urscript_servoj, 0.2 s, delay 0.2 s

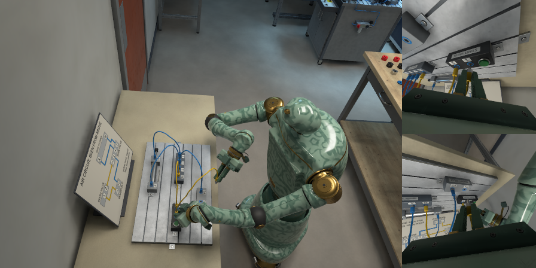R joints 83 18 -62 129 86 -126 117, 492 12 168, 62 35 -71, -34 93 15, 12. L joints 68 -5 1 73 70 -125 0, 698 97 93, 34 -52 -78, 84 54 0, 12. Torso joints 200. Base. Camera 891 710 1324, -26 -62 -74, -95 30 8
servoj([1.4552, 0.3076, -1.0839, 2.2494, 1.4995, -2.1960, 2.0370]) # right
rq_move(228) # right
servoj([1.1802, -0.0958, 0.0153, 1.2725, 1.2275, -2.1764, 0.0044]) # left
rq_move(228) # left
set_torso([0.200])
set_base([0.000, 0.000, 0.0000])

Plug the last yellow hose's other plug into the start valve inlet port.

servoj([1.4538, 0.3079, -1.0826, 2.2476, 1.4975, -2.1937, 2.0331]) # right
rq_move(255) # right
servoj([1.1586, -0.0919, 0.0038, 1.2621, 1.2002, -2.1260, -0.0407]) # left
rq_move(254) # left
